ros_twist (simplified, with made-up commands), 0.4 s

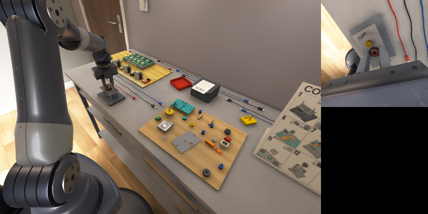R 470 314 76, -1 4 -100, 95 -32 -3, 26. Base. Camera 99 -297 522, 60 44 -67, 59 -81 0

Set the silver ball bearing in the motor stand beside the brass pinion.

twist: {linear: {x: 0.000, y: 0.001, z: 0.011}, angular: {x: 0.00, y: 0.01, z: 0.00}}
gripper: {position: 0.036}
cmd_vel: {linear: {x: 0.000, y: 0.000}, angular: {z: 0.000}}
